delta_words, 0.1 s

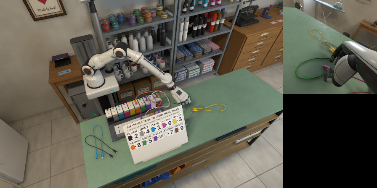R 302 1084 909, 25 95 19, 62 0 -79, 9, tips 25 45 154, 25 89 156, 9 61 104, -14 57 93, -30 56 84. Base. Camera 1960, -5 73 69, 100 7 0

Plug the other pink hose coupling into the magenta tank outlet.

R right 6 down 16 away 3 tipaway 0 close 1t500502499i500495498m500501499r499500499l500500498 B500500500
